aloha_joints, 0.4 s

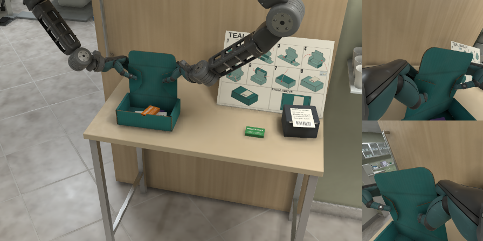R joints 5 43 -92 92 69 27 8, 130 -11 950, -17 75 -64, 94 33 13, 5, tips 15 40 121, 20 61 124, 4 59 123, -12 59 122. L joints -2 50 -94 91 74 48 12, 109 105 947, 7 -78 -63, -99 0 -11, 3, tips 15 -41 122, 21 -60 124, 4 -58 123, -13 -58 121. Torso joints 687. Base. Camera -1166 -656 1807, 74 33 -59, 40 -92 -1
[-0.041, 0.869, -1.637, 1.593, 1.300, 0.837, 0.201, 0.03, 0.015, -0.041, 0.122, 0.021, -0.060, 0.124, 0.004, -0.058, 0.123, -0.013, -0.058, 0.121, 0.086, 0.745, -1.607, 1.606, 1.199, 0.464, 0.144, 0.05, 0.015, 0.040, 0.121, 0.020, 0.061, 0.124, 0.004, 0.059, 0.123, -0.012, 0.059, 0.122, 0.687, 0.000, 0.000, 0.000]

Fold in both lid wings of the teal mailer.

[-0.039, 0.861, -1.637, 1.591, 1.299, 0.833, 0.198, 0.00, 0.015, -0.041, 0.122, 0.021, -0.058, 0.124, 0.004, -0.058, 0.124, -0.013, -0.058, 0.121, 0.085, 0.731, -1.607, 1.598, 1.198, 0.461, 0.141, 0.00, 0.016, 0.044, 0.120, 0.020, 0.058, 0.124, 0.004, 0.058, 0.123, -0.012, 0.060, 0.122, 0.687, 0.000, 0.000, 0.000]
